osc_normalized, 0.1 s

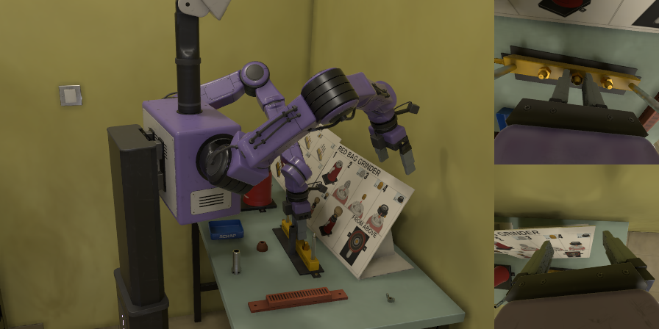R 567 -230 334, 44 1 -90, 3 -100 0, 94. L 384 -46 59, 10 -2 -99, -19 -98 0, 27. Base. Camera -346 -1210 814, 40 84 -36, 91 -42 1

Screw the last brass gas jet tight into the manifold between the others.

[0.000, 0.000, 0.000, 0.000, 0.000, 0.000, -1.00, 0.000, -0.004, 0.000, 0.014, 0.037, -0.002, 0.42, 0.000, 0.000, 0.000]
